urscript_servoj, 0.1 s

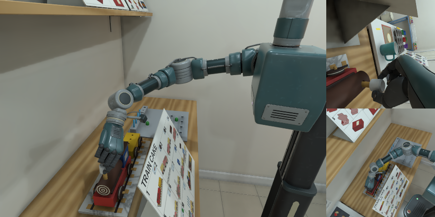R joints 77 1 -94 68 112 -44 -90, 525 265 167, 37 33 -87, -66 75 0, 13, tips 15 27 124, 15 67 125, 6 44 71, -10 41 63, -22 39 57. Torso joints 793. Base. Camera 191 674 615, 29 -86 -43, -94 -33 3
servoj([1.3508, 0.0244, -1.6446, 1.1874, 1.9502, -0.7655, -1.5658])
rq_move(219)
set_thumb([0.015, 0.027, 0.124])
set_index([0.015, 0.067, 0.125])
set_middle([0.006, 0.044, 0.071])
set_ring([-0.010, 0.041, 0.063])
set_little([-0.022, 0.039, 0.057])
set_torso([0.793])
set_base([0.000, 0.000, 0.0000])

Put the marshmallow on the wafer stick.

servoj([1.3425, 0.0231, -1.6458, 1.1840, 1.9463, -0.7624, -1.5699])
rq_move(230)
set_thumb([0.015, 0.030, 0.124])
set_index([0.016, 0.064, 0.125])
set_little([-0.021, 0.039, 0.057])
set_base([0.000, 0.000, 0.0004])
